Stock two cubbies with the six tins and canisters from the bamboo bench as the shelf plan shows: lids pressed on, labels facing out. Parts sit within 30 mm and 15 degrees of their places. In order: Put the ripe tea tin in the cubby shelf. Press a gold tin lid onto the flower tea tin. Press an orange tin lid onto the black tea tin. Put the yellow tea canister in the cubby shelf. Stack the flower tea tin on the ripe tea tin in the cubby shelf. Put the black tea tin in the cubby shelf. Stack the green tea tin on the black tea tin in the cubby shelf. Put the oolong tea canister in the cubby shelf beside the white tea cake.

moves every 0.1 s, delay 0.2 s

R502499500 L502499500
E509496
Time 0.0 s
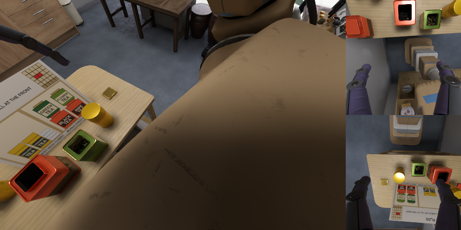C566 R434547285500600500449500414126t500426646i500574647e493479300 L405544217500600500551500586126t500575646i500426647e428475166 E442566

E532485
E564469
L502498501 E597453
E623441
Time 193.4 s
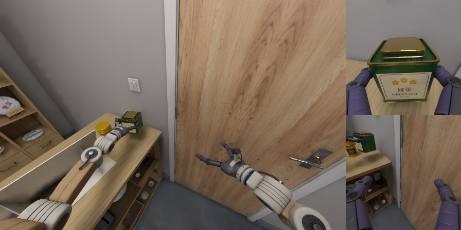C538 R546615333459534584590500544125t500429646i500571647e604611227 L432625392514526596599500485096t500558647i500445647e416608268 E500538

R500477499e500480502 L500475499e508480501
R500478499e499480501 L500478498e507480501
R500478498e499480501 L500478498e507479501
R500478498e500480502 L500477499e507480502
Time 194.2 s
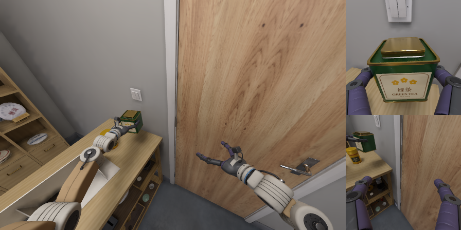C538 R546614333459534584590500544125t500429646i500571647e603611227 L432624393514526596599500485096t500558647i500445647e422609268 E500538

R500480499e498481501 L500480498e508479502
R500484498e497481499 L500483499e508479503
R500489498e497486498 L500488499e507484503
Le505493503
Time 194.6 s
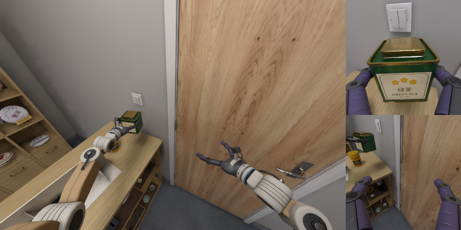C538 R546615333459534584590500544125t500429646i500571647e603612227 L432626393515526596599500485096t500558647i500445647e426609269 E500538

hold
hold
hold
hold
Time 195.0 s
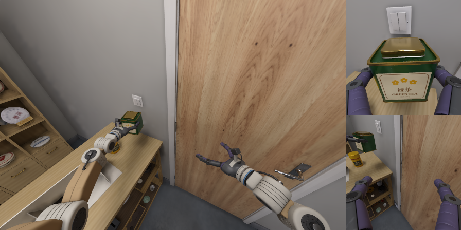C538 R546615333459534584590500544125t500429646i500571647e602611226 L432626393514526596599500485096t500558647i500445647e427608269 E500538

B499498500
B492492500
B483484499
B475476499
B469470499
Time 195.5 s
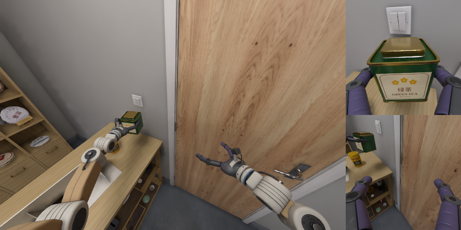C538 R546615332459535584590500544125t500429646i500571647e605611222 L432627392515526595599500485096t500558647i500445647e430608265 E500538

B466467498
B468469498
B472473499
B481481499
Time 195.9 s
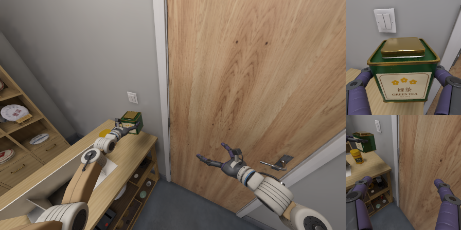C538 R546615333458534584590500544125t500429646i500571647e601611226 L432626393514526596599501485096t500558647i500445647e426608269 E500538

L496500501500500499500 B490489499
hold
hold
hold
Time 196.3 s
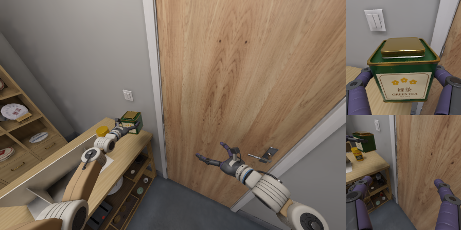C538 R545615334458534584590500544125t500429646i500571647e601611227 L431626393514526596599500485096t500558647i500445647e426608270 E500538

hold
hold
hold
hold
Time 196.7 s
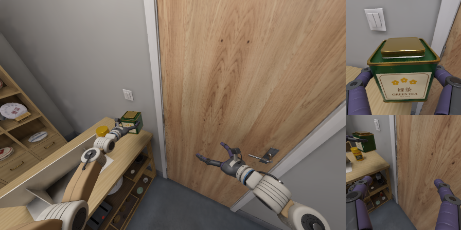C538 R546615333459534584590500544125t500429646i500571647e602611226 L432626393515526596599500485096t500558647i500445647e427608269 E500538

hold
hold
L502496492500501500500
L506494485500502500500
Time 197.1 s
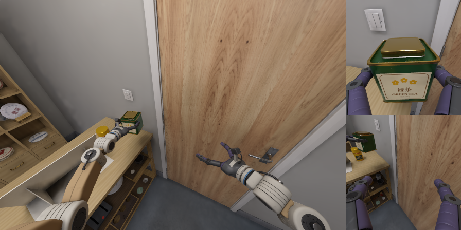C538 R546615333459534584590500544125t500429646i500571647e602611226 L432626393515526596599500485096t500558647i500445647e427608269 E500538

L510491476501503500500
L513489467501504500500
L517488458500506500500
L519486453500507500500
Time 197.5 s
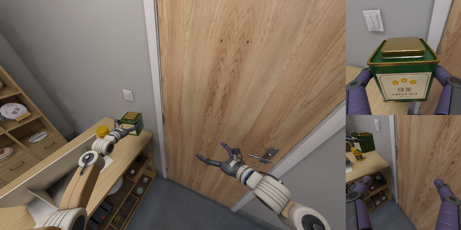C538 R546615333459534584590500544125t500429646i500571647e602611226 L435624385518526595598500482096t500558647i500445647e428613260 E500538

L521485450501508500500
L521485452501508500500
L521486452500507499500
L521486451500507499500
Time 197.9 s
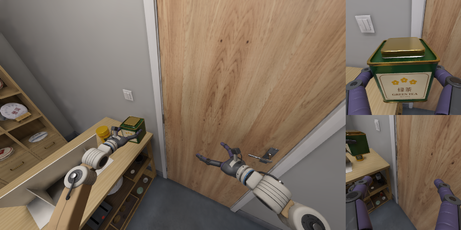C538 R546615333458534584590500544125t500429646i500571647e602611226 L444619365527526593596500472096t500558647i500445647e428617243 E500538

L520486452501508500500
L519486455501508500500
L516488462500506500500
L512491472500505500500
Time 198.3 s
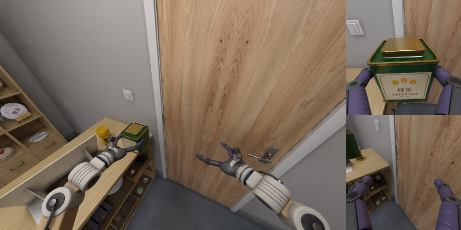C538 R546615333458534584590500544125t500429646i500571647e602611227 L453613345536526589593501462096t500558647i500445647e427617228 E500538

L508494483
L504497491
L501498496500501499500
L500498498
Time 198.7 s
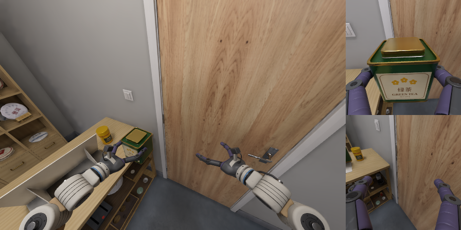C538 R546615334459534584590500544125t500429646i500571647e602611227 L458610334541526587590500457096t500558647i500445647e426617222 E500538

hold
hold
B500500501
B501499506
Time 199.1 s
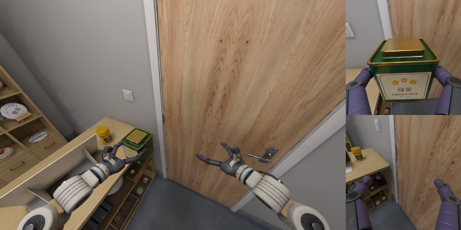C538 R546615333459534584590500544125t500429646i500571647e602611227 L458610334542526587590500457096t500558647i500445647e425617222 E500538

B502498513
B504497519
B505496525
B506495532
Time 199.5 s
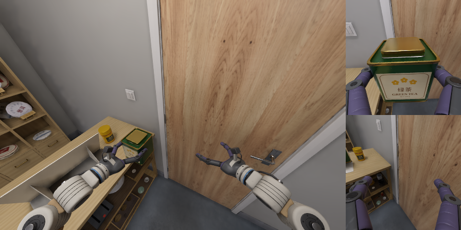C538 R546615334459534584590500544125t500429646i500571647e602611227 L458610334542526587590500457096t500558647i500445647e425617223 E500538

B508495538
B509494544
B510493550
B511492555
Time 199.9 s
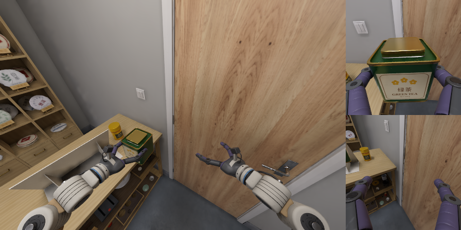C538 R546615334459534584590500544125t500429646i500571647e602611225 L458610334542526587590500457096t500558647i500445647e425617224 E500538

B512491560
B513491564
B514491568
B515490571
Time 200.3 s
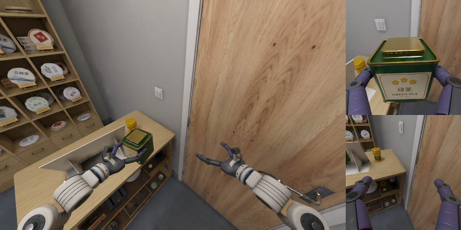C538 R546615334459534584590500544125t500429646i500571647e601611224 L458610334542526587590500457096t500558647i500445647e424617224 E500538

B515490575
B516489580
B517489581
B517489582
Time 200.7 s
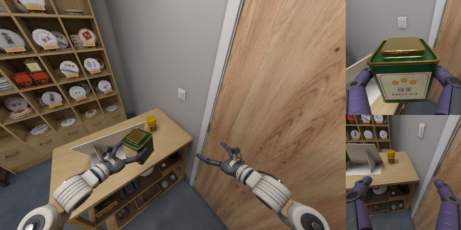C538 R546615334459534584590500544125t500429646i500571647e602611227 L458610334542526587590500457096t500558647i500445647e425617223 E500538

B517489583
B517488585
B517488584
B517489584
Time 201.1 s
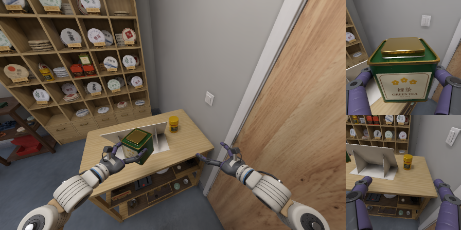C538 R546615334459534584590500544125t500429646i500571647e601611223 L458610334542526587590500457096t500558647i500445647e424617224 E500538

B517489583
B517489584
B517489580
B516489577
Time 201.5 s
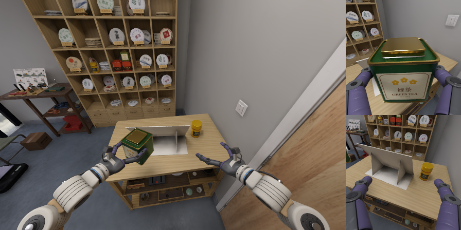C538 R546615334459534584590500544125t500429646i500571647e602611227 L458610334542526587590500457096t500558647i500445647e425617223 E500538

B515490574
B514491571
B514491567
B513491562
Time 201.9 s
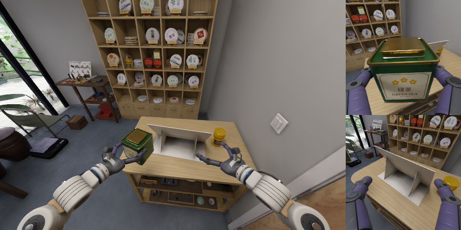C538 R546615333459534584590500544125t500429646i500571647e602611227 L458610334542526587590500457096t500558647i500445647e425617222 E500538

B512492558
B511492554
B509493549
B508494543
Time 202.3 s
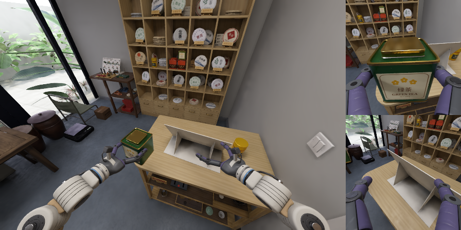C538 R546615333459534584590500544125t500429646i500571647e602611227 L458610334542526587590500457096t500558647i500445647e425617222 E500538

B508495537
B506496529
B505496524
B503497518
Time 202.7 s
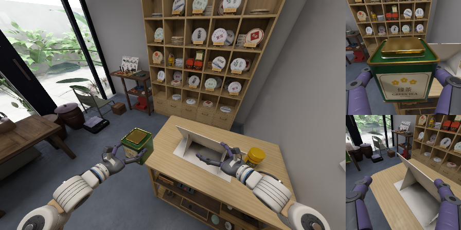C538 R546615333459534584590500544125t500429646i500571647e602611225 L458610334542526587590500457096t500558647i500445647e425617223 E500538

B502498511
hold
hold
Lt500468498i500545493
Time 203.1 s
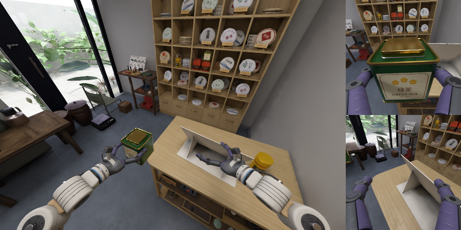C538 R546615333459534584590500544125t500429646i500571647e602611227 L458610334542526587590500457096t500558647i500445647e425617222 E500538

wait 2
R502498501500501500500
R511496508501506500500e489505499
R526494517502512500500e474510497
R538495520501517500500e464512496
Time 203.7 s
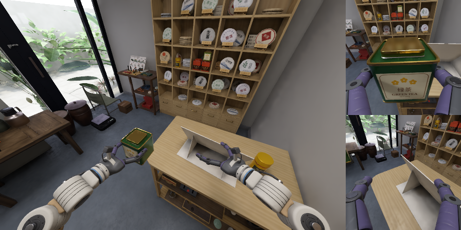C538 R548615335462534586591500541125t500429646i500571647e600612227 L458610334542526587590500457096t500557647i500445647e425617222 E500538

R541500516499519500500e461511496
R532503508498515500500e469508497
R517502502499508500500e482504498
hold
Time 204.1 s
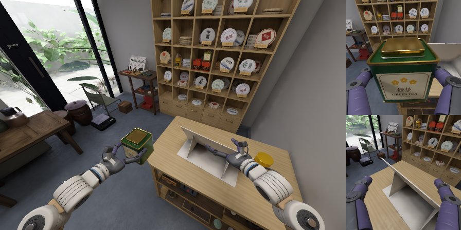C538 R564615343482534592598500519125t500429646i500571647e587616225 L458610334542526587590500457096t500557647i500445647e426617222 E500538

hold
hold
R506498499499502500500t500505500i500496500
R514498498498504500500
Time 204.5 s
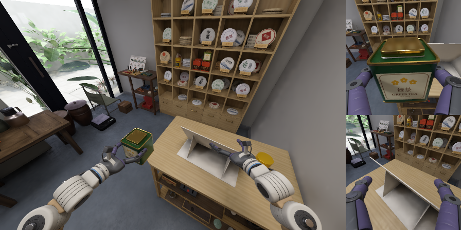C538 R565615343485534593599500516125t500429646i500571647e585616225 L458610334542526587590500457096t500557647i500445647e425617222 E500538

R525498496496508501500i500496500
R534498495495511501500t500501501i500498501
R544498495494514501500t500508502i500487503
R551498495492517502500t500501501i500496501
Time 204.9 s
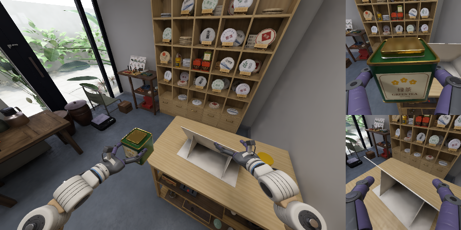C538 R576615342494539592600502505116t500434646i500566647e588616225 L458610334542526587590500457096t500557647i500445647e425617222 E500538

R553498494492517502500t500508502i500486502
R553498494492517501500t500496499i500506498
R553497495492517501500t500503500i500497500
R554497495491518502500t500495498i500509497
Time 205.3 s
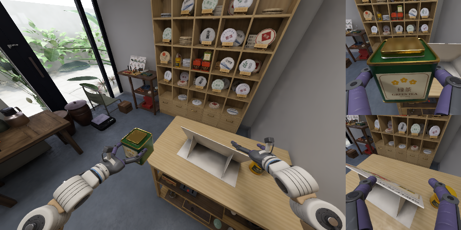C538 R596615340512548587599504484101t500439648i500557649e596614229 L458610334542526587590500457096t500557647i500445647e425617222 E500538

R554498495492518501500
R551501495492517501500e485503537
R541509496492514502500e503498519
R531519497494511502500i500501500e530488493
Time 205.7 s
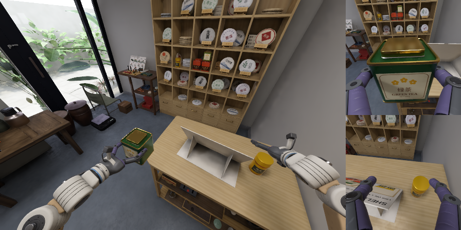C538 R622615338534559573590502456113t500435646i500564647e596613241 L458610334542526587590500457096t500557647i500445647e425617222 E500538

R521530497496507500500
R511541497498503500500
R504548496
R500551497500500500500e520485492
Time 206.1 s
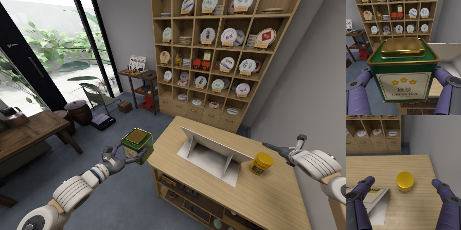C538 R632626338541564565584500446114t500434646i500565647e613605234 L458610334542526587590500457096t500557647i500445647e425617222 E500538

R498546498500500499500
R498536498
R498524497
R498513497
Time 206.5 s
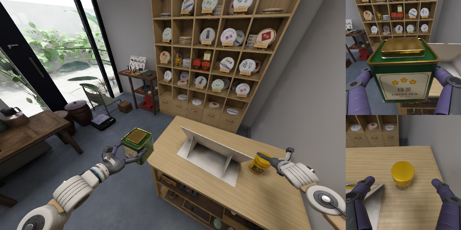C538 R633646337542565564584500445114t500434646i500565647e617602233 L457610334542526587590500457096t500557647i500445647e425617222 E500538

R498505498
R498501499
hold
hold
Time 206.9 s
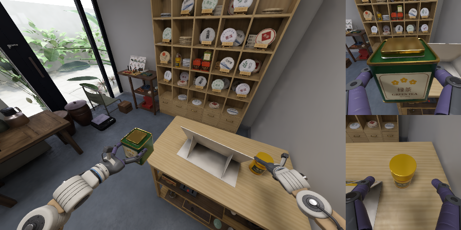C538 R633652337542564564584500446114t500434646i500565647e616603233 L458610334542526587590500457096t500557647i500445647e425617222 E500538

hold
hold
R498498499
hold
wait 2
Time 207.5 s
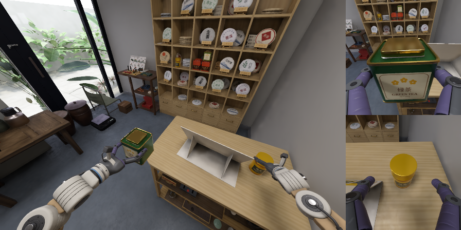C538 R633652337542565564584500446114t500434646i500565647e616603233 L458610334542526587590500457096t500557647i500445647e425617222 E500538

R501502502
R503506506
R506513510501501500500
R508520514e493504519
R511525517e492503525
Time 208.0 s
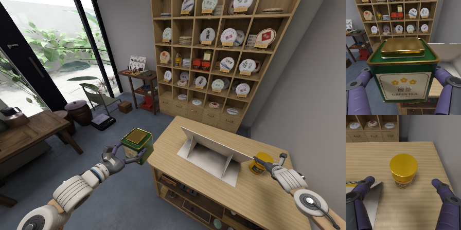C538 R635656340542564564584500445114t500434646i500565647e614604236 L458610334542526587590500457096t500557647i500445647e425617222 E500538

R512527518500501500500e489504529
R510526517
R508522514
R506518510
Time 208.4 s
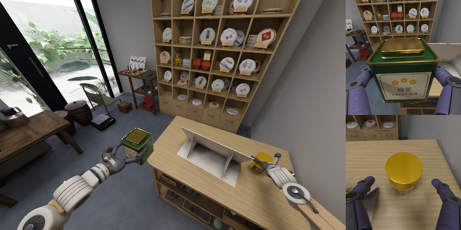C538 R639667347543564564583500444114t500434646i500565647e610606247 L458610334542526587590500457096t500557647i500445647e425617222 E500538

R504515506
R503510504
R502507503
R501503501
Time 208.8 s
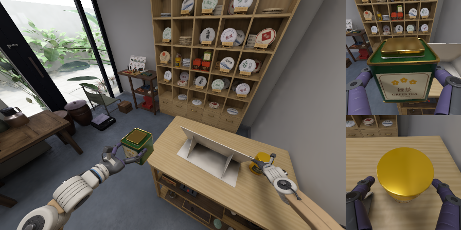C538 R642676352543564564583500444114t500434646i500565647e606606255 L458610334542526587590500457096t500557647i500445647e425617222 E500538

R500500500
R499499499
hold
hold
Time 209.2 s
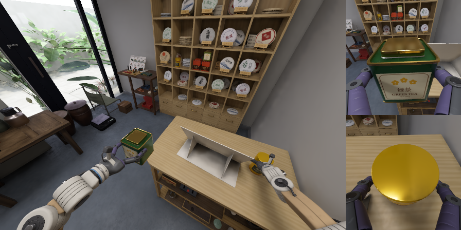C538 R643677353543564564583500444114t500434646i500565647e605606257 L458610334542526587590500457096t500557647i500445647e425617222 E500538

Rt500506500i500495500
hold
Ri500495500
Ri500495500
Rt500501500i500495500
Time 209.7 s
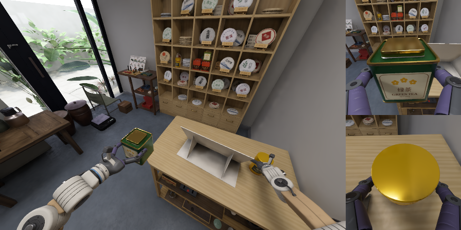C538 R643677353543564564583500444104t500440646i500560647e605606257 L458610334542526587590500457096t500557647i500445647e425617222 E500538

Rt500501500i500495500
Rt500502500i500495500
Rt500503500i500495500
Rt500504500i500495500
Rt500504500i500495500
